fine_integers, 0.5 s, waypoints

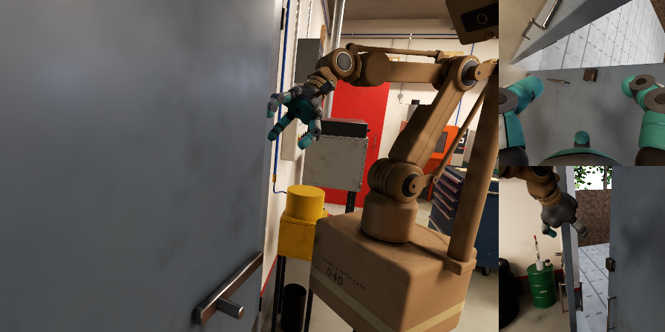R 449 -14 1539, 70 9 -71, 49 -78 38, 96, tips 0 -57 119, 51 29 120, -51 29 120. Camera 840 543 1610, -47 -85 -23, -88 47 6
44908,-1425,153902,25882,9458,11146,9550,0,-5729,11936,5072,2929,11957,-5074,2930,11956

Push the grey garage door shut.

47866,9290,148808,25342,7837,10138,5487,0,-3491,11942,3239,1848,11962,-3242,1849,11961
